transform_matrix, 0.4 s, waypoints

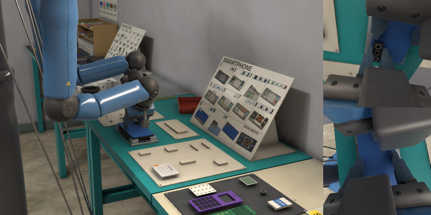R 349 1 44, 0 63 -78, 100 0 0, 60. L 376 52 47, -1 0 -100, -100 0 1, 19. Base. Camera -170 -1396 585, 39 87 -31, 91 -41 0
right matrix: -0.003 1.000 -0.002 0.349 0.780 0.003 0.626 0.001 0.626 0.001 -0.780 0.044; gripper: 0.060
left matrix: -0.002 -1.000 -0.008 0.376 -1.000 0.002 0.000 0.052 0.000 0.008 -1.000 0.047; gripper: 0.019
base: 0.000 0.000 0.000

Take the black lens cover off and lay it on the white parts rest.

right matrix: 0.000 1.000 -0.003 0.350 0.804 0.002 0.594 -0.002 0.594 -0.003 -0.804 0.056
left matrix: -0.002 -1.000 -0.011 0.397 -1.000 0.002 0.000 0.092 0.000 0.011 -1.000 0.054; gripper: 0.014
